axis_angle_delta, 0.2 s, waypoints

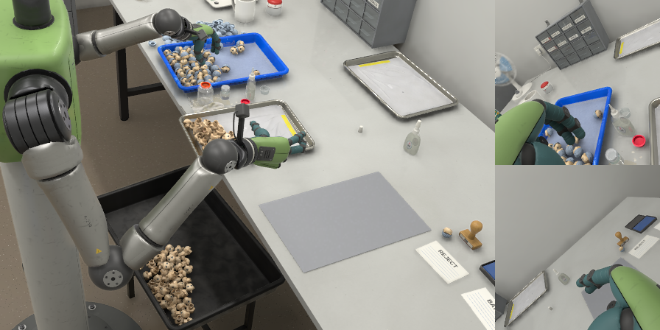R 565 -110 331, 35 89 -29, 91 -40 -12, 96, tips 15 -12 123, 24 105 124, 6 106 125, -10 40 67, -22 39 60. L 504 430 209, 25 9 -96, -72 -65 -25, 45, tips 15 -18 124, 24 -78 125, 6 -78 125, -10 -40 66, -21 -39 59. Camera 161 -1213 1233, 22 72 -65, 97 -22 8

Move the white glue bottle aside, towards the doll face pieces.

right position: 0.0 0.0 0.0; rotation: 0.64 -0.14 0.76 0.1; thumb: 0.0 0.0 0.0; index: -0.1 0.0 0.0; middle: 0.0 0.0 0.0; ring: 0.0 0.0 0.0; little: 0.1 0.0 0.0
left position: 0.5 -0.3 -0.6; rotation: 0.57 0.82 -0.02 2.8; gripper: 4.9; thumb: 0.0 0.3 0.0; index: 0.0 -0.1 0.0; middle: 0.0 -0.1 0.0; ring: 0.0 0.0 0.0; little: 0.0 0.0 0.1
